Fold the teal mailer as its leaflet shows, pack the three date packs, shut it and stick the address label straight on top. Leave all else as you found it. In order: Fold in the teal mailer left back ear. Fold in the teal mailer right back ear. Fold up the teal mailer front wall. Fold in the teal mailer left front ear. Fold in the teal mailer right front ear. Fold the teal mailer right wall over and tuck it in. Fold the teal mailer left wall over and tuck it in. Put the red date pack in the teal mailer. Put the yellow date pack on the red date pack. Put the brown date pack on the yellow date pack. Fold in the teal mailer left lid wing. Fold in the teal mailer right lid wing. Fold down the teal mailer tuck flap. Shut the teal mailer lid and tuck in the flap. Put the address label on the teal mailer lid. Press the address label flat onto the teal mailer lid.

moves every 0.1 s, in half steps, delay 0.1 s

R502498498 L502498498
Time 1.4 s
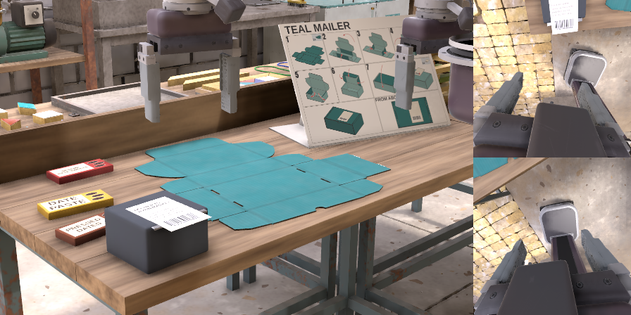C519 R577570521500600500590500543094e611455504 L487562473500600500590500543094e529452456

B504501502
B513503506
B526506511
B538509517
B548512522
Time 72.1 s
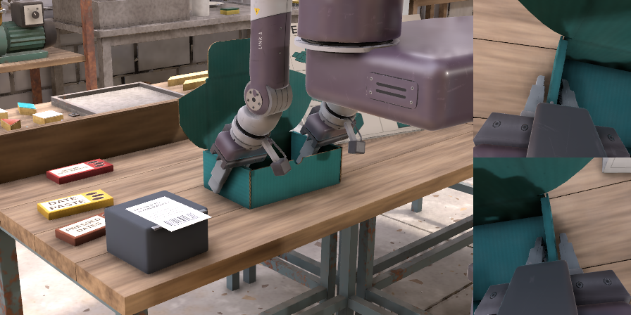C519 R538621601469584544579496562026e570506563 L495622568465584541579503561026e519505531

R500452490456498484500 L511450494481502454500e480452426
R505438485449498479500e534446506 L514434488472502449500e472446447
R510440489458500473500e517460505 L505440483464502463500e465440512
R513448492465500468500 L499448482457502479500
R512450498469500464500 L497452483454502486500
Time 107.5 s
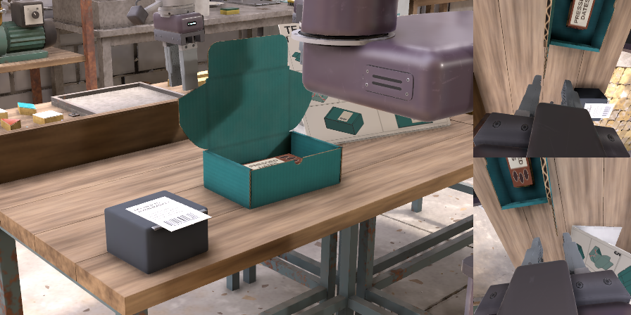C519 R541575619496600494437502578036e578476576 L478576570506600502557498418036e502469526

R492552497500500502476 L505554509502498500476
R504536488500508502500 L507536493502490500500
R506512487502524500488 L510512488502476500484
R512498476502554500500 L519498483500446502500
R516498464502582498500 L531498475500418502500
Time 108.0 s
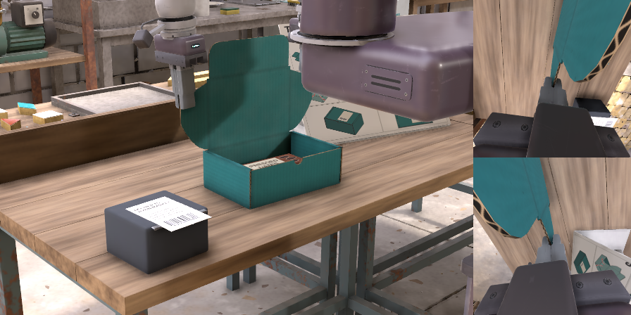C519 R540584618495600495447502585005e575483579 L480585572506600503567498426003e500476530

R513498458502598498497 L539498476500404502500
R506498454500602498500 L544498481498400500500
R497498455500602500505 L544498491498398500500
R489498458500602500500 L545498499498398502500
R481498458500600500500 L543498509500398502500
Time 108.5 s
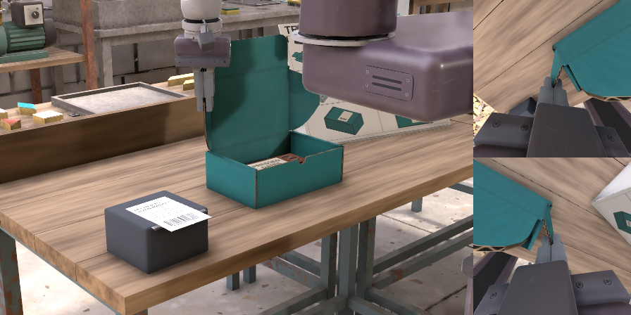C519 R541583607494600502531500595005e577477572 L490585567501600505600499503005e507471528

R476498461500600500500 L542498515500398500500
R469498466500602500500 L539498523500398500500
R468498474498596500500e469500491 L532498526500404502500e526512513
R478498484498562500500 L519498517500438500500
L509498506500474500500
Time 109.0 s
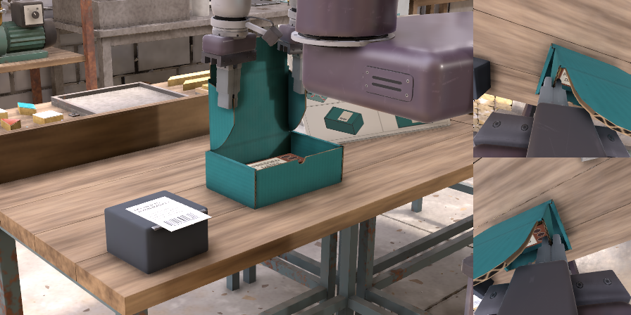C519 R534583599499600505592499539005e571475566 L499585572495600503563501578003e515471531

hold
R500498498
R502498498500500500500 L502498498500500500500
R500498498
R498498498502500500521 L500498498502500500522
R500498500502494502500 L499496496502508500500
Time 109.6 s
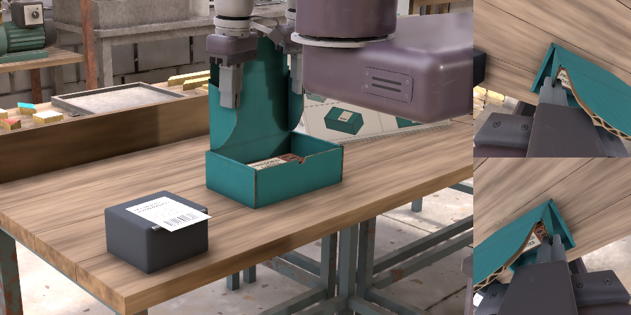C519 R534583599499600505594499535005e570475566 L500585573495600502559501581003e516471532

R506498501500484502524 L497496491500518500526
R512478502500472500500 L496478487500528498500
R517450505500464500500 L492450485500536498500
R516440503500466500500 L492438485500534500500
R512448500500476500500 L496448487500524500500
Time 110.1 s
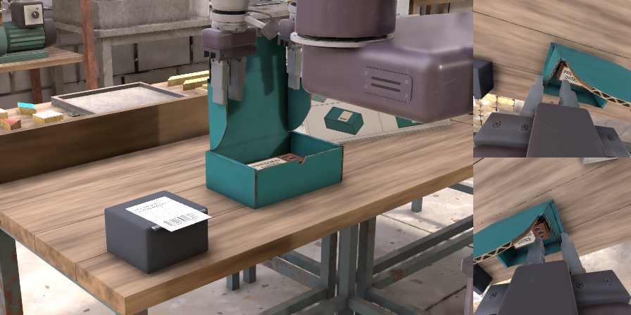C519 R535579600497600505586500551030e573471565 L498580571497600504573500569030e515467528

R506468499500488500500 L499470492500512500500
R502486502 L498488498
hold
hold
R488464486502496500479 L471492467500500500500
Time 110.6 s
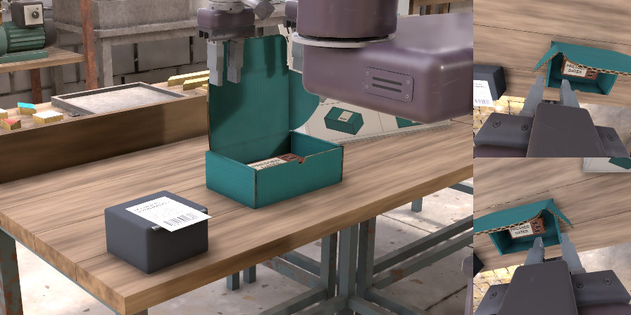C519 R537572600496600505580500560030e576467564 L497573569497600505580500560029e515462525

R472428475504494503470 L444486436500504500500
R452416474502496500500 L441486439502520500500
R440428482496498497500 L455492464504538501503
R432446495491498494500 L473498493504556503500
R428460506489500492500 L484502511506568503500
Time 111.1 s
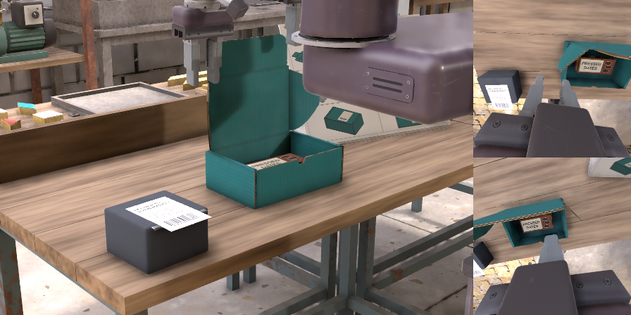C519 R528557596496600505578499562000e575461559 L487571559498600507587499548033e510459518

R435480513491500494500 L491500519506574503500
R444498517 L493498517508574503504
R470514507 L494498513508574503500
R495522495 L494498513508574501500
R516520478 L494498513508576501500
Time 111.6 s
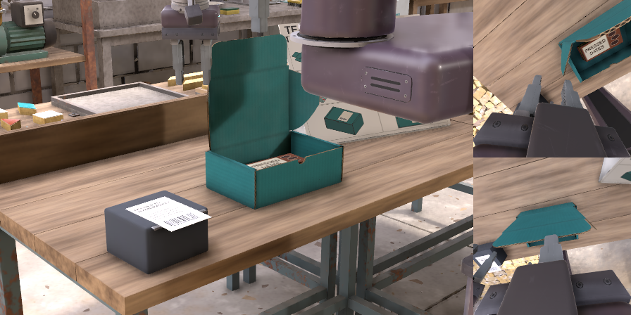C519 R513554599501600499578500563000e563464565 L483572564501599512599500487036e507461518

R530512467 L494500513508576503503
R541514452 L494500513508574503500
R548520443 L491500515508574501500
R553530436498500498500 L491500517508574501500
R551538438 L491500517508574503503
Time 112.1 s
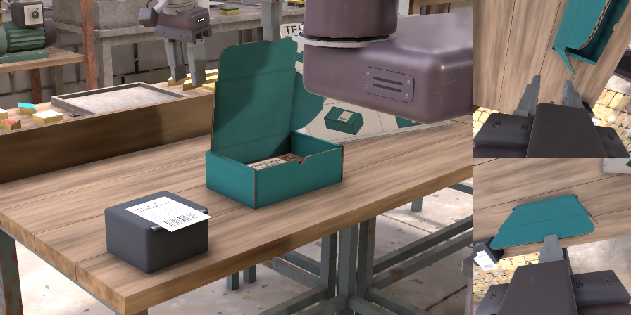C519 R520556590499600500578500563000e568460560 L481572567510598515569504428039e503465519

R541540450 L489500514508574503500
R530540465 L489502514508574503500
R523542473 L489502514508574503500
R520546477 L490500512506570503500
R518554479 L495498507504544501500
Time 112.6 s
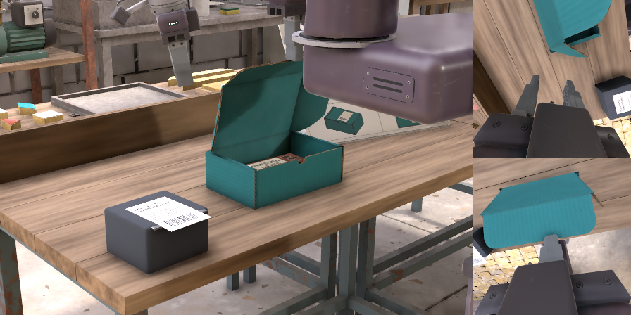C519 R529565579500600500578500563000e571458555 L479572571517598512510510401042e500470522

R515558482 L500498502502516500500
R505550497
R494540511
R484534524
R479530531
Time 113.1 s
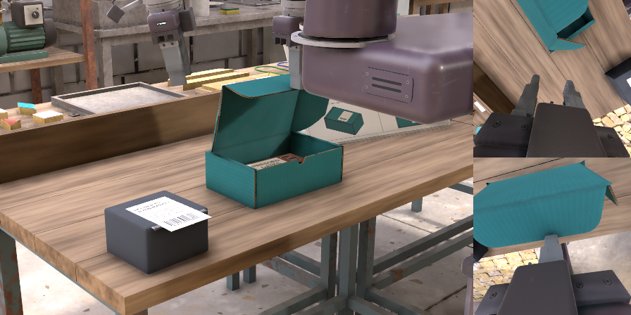C519 R531577577500600499578500563000e566464557 L478572572518598510490512401042e499471524

R473524538
R473518538
R482510523
R499500506502498500500
R531482483502492500500
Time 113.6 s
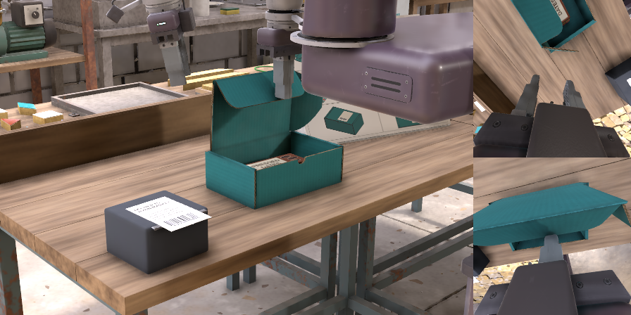C519 R524583585501600499578500563000e561472563 L477572572518598510491512401042e499471524

R560468471500478500510
R577460487500448500508
R583460514500418500508
R576468543500400500500
R567476562500394498517
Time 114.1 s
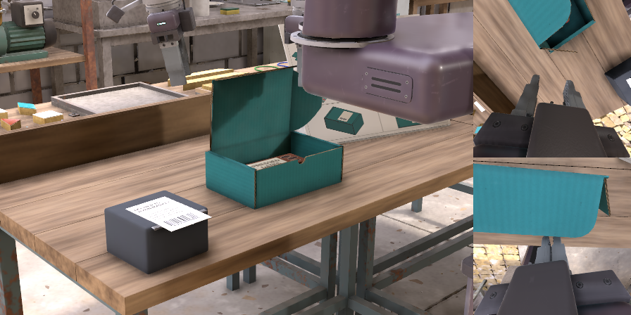C519 R538576583500600500552500586013e571462560 L478572572518598510491512401042e499471524

R559480573500392498500
R550484575500392500510
R530490574499392504500
R504496570499392508507 L505500497500500500507
R473504566497394516500 L512514500
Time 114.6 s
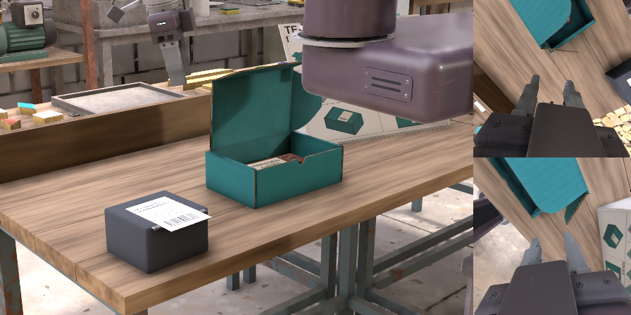C519 R551571601499600499461501592040e580460569 L478572572518598510491512401042e499471524

R449512562494398521508 L519530505500500500513
R440520557494404521500 L525538508
R444528543495414519505 L525540506500500500505
R457546513495442515500 L526538504
R472558487498472510500 L526534504
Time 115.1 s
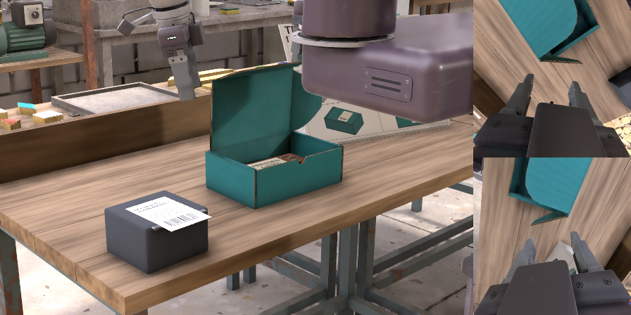C519 R540575616488598487404492528060e576472582 L482580574518598510491512401060e500475526

R487540482501490504500 L518520501
R496514489
hold
L500498498
R500500498500502500505 L502500498500500500506
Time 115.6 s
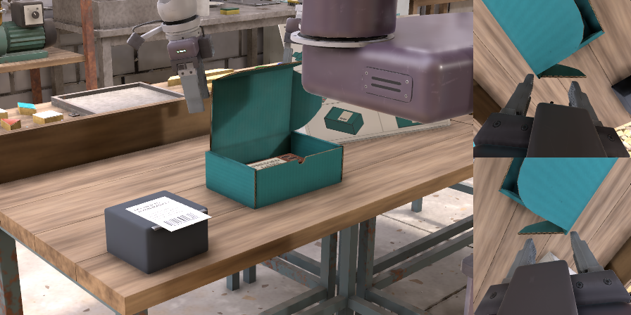C519 R536583614486598485402488515060e573479584 L486585574518598510491512401060e501477528

R494502485498502500500 L514502498502500498500
R487502471496506501500 L526504500502496498503
R485500467493514503500 L532502501501486494500
R487500467491522505493 L534502504500474490491
R487502471487526504500 L533502508500466486500
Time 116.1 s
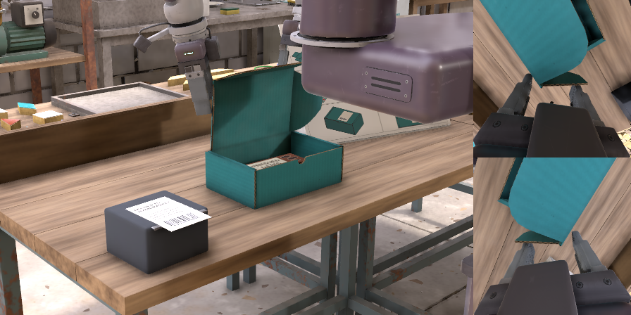C519 R533584610485597483403488521065e572479582 L489585575520597512495513401065e502477528

R486504473488526502487 L529502509500468486494
R500510476492518501500 L523510496499478492500
R517518472 L522518479
R522524475500504498500 L519524473498496500500
R522526477503506496500 L518526475498496502500
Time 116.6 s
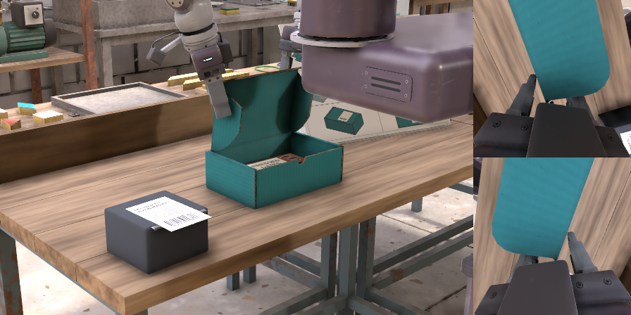C519 R532587604480596479408489538051e572479581 L496588574525596515517511402052e503478528

R520528479503506496500 L516530474495494503497
R519528481501508494497 L514530476493492503500
R519528485501510494500 L512532478493492503500
R518530487501510494500 L509532481493492503500
R514530490501508494500 L507532483494490501500
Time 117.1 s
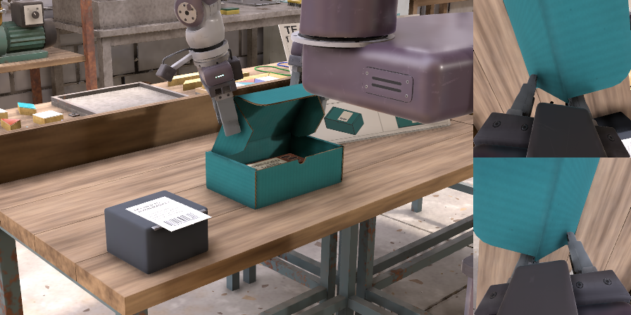C519 R537594599482597482411492544049e572481580 L499595569522597514523509403050e505480528

R512530492501508494500 L504528487494490501500
R507520495 L503518492496494501500
L501508496
R502502498500500498503
R500500498
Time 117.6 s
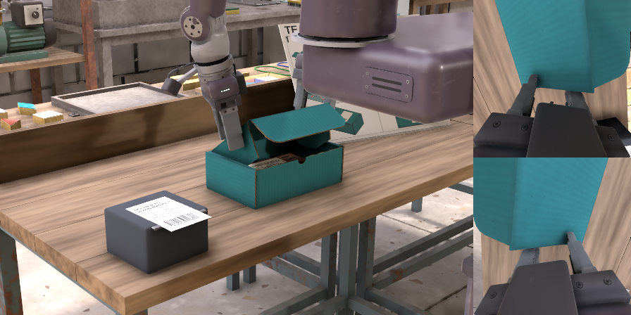C519 R539599598484597483413494548049e571484581 L500601566520597512529506404050e505483530

hold
hold
hold
R516482490503512496515
R534466481505522493531
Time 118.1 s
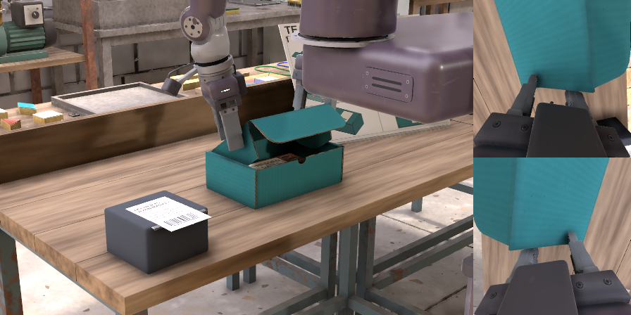C519 R540599598485597483413495548052e571484581 L500601566520597511529505404050e505483530

R542458477508526491500
R539458476508526491510
R525464472508526489500
R508470465509526485500
R479482456509526483500
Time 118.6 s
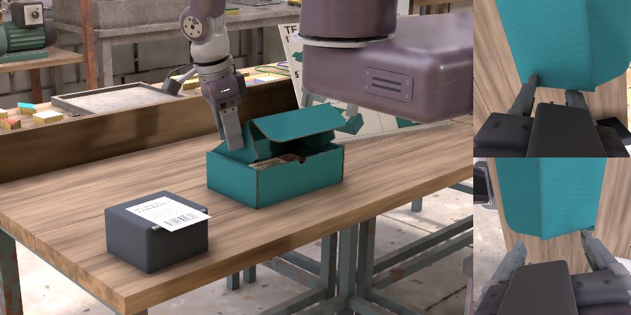C519 R548591592489599492425497566093e574472574 L500601566520597511528505404049e505483530

R454494450511524484500
R441508452508516489500
R442516460503510494500
R457526481
R474532500500502502490
